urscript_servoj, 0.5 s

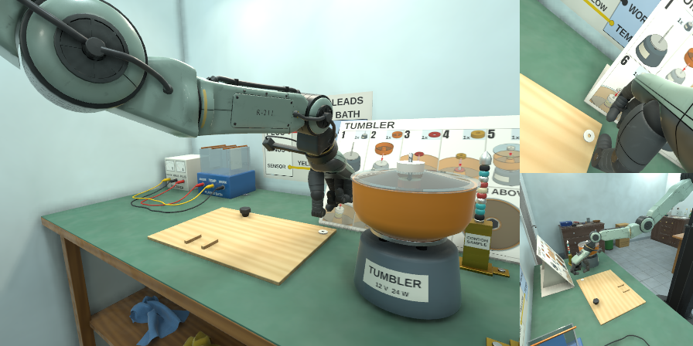R joints -2 41 45 10 -51 -17, 828 68 54, 0 0 -100, 97 25 0, 13, tips 22 34 129, 23 78 130, 8 53 90, -14 48 80. Torso joints 756. Camera 334 -336 272, 59 79 -18, 79 -61 -4
servoj([-0.0291, 0.7211, 0.7932, 0.1754, -0.8893, -0.2948])
rq_move(227)
set_thumb([0.022, 0.034, 0.129])
set_index([0.023, 0.078, 0.130])
set_middle([0.008, 0.053, 0.090])
set_ring([-0.014, 0.048, 0.080])
set_torso([0.756])

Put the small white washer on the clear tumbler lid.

servoj([-0.0409, 0.7797, 0.5391, 0.2023, -0.6930, -0.3308])
set_index([0.023, 0.079, 0.130])
set_middle([0.007, 0.053, 0.090])
set_ring([-0.014, 0.049, 0.080])
